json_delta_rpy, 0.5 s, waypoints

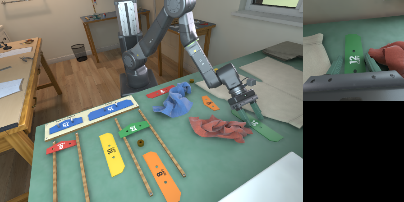R 624 428 795, 76 22 -61, 28 -96 0, 62. Base. Camera 1024 -43 1302, -78 10 -61, 18 98 -8

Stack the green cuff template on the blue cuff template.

{"arm": {"position": {"x": 1.6, "y": -2.3, "z": 10.0}, "rotation": {"roll": -0.4, "pitch": 0.1, "yaw": 0.0}, "grip": 0.42}}
